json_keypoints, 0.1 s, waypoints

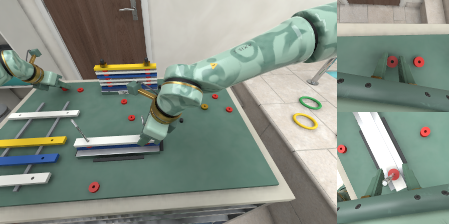R 419 48 76, 13 45 -88, 97 -25 1, 41. L 732 424 37, 56 -15 -81, -26 -97 0, 24. Base. Head -4 46. Camera 175 -5 425, 69 -5 -73, -7 -100 0
{"right": {"points": [403.3, -6.7, 181.8, 389.2, 55.2, 75.6, 448.0, 39.9, 76.2]}, "left": {"points": [664.2, 442.5, 134.1, 726.0, 403.3, 36.5, 737.4, 445.5, 36.6]}, "base": [0.0, 0.0, 0.000], "head": [-0.067, 0.811]}

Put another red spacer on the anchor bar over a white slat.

{"right": {"points": [403.2, -12.3, 191.5, 387.9, 50.5, 85.7, 448.7, 34.6, 86.1]}, "left": {"points": [644.4, 433.7, 154.7, 706.0, 397.4, 56.5, 716.2, 434.1, 56.6]}, "base": [0.2, -0.1, 0.000], "head": [-0.078, 0.811]}
